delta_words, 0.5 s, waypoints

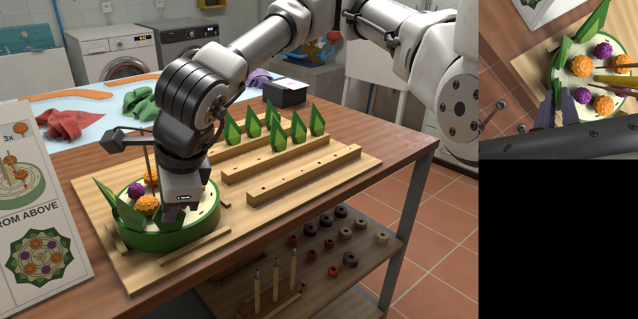R -123 329 421, -29 92 25, -25 -32 91, 11. Base. Camera 1273, -2 50 87, 100 3 0

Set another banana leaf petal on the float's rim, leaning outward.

R right 3 up 9 near 2 tipaway 0 open 11 B500500500
